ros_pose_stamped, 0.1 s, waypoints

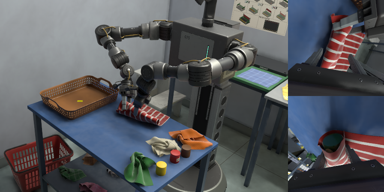R 471 -174 41, 40 45 -80, -80 -24 -54, 60. L 466 -85 84, -23 -36 -90, -90 -27 34, 81. Base. Camera 1591 918 947, -67 -58 -47, -68 73 7
right_pose: {position: {x: 0.4706, y: -0.1742, z: 0.0405}, orientation: {x: -0.787, y: 0.528, z: -0.044, w: 0.315}}
right_gripper: {position: 0.0597}
left_pose: {position: {x: 0.4661, y: -0.0848, z: 0.0839}, orientation: {x: 0.798, y: -0.562, z: 0.008, w: 0.218}}
left_gripper: {position: 0.0815}
base: {forward: 0.0000, left: 0.0000, turn_left: 0.000}

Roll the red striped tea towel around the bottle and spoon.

right_pose: {position: {x: 0.4689, y: -0.1733, z: 0.0409}, orientation: {x: -0.781, y: 0.515, z: -0.070, w: 0.346}}
right_gripper: {position: 0.0504}
left_pose: {position: {x: 0.4673, y: -0.0844, z: 0.0820}, orientation: {x: 0.795, y: -0.554, z: -0.013, w: 0.245}}
base: {forward: 0.0002, left: 0.0000, turn_left: -0.001}
